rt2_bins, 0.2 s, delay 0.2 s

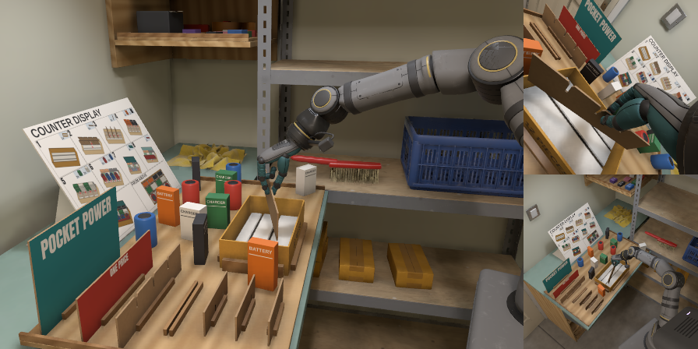R 598 -120 130, 6 4 -100, 88 48 7, 0, tips 13 34 105, 14 46 105, 5 37 56. Base. Camera 189 664 461, 46 -83 -32, -88 -48 1

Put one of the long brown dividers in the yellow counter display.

0 127 129 121 131 132 119 254 128 128 128 128 128 128 128 128 128 128 128 128
